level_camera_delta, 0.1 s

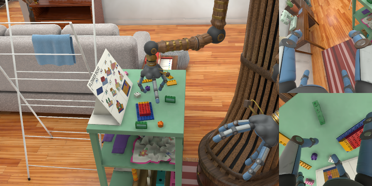R 7 1043 1536, -2 100 3, -99 -1 -17, 70, tips 0 -45 179, 146 0 158, 0 45 179, -146 0 158. L 288 826 789, -76 65 -7, -16 -8 98, 195, tips 0 110 179, 110 0 179, 0 -110 179, -110 0 179. Base. Camera 1869, -4 57 82, 100 7 0

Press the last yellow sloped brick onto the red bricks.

R533499538504496500502t500499500i500500500m500501500r500500500 L500500500500500500500 B500500500
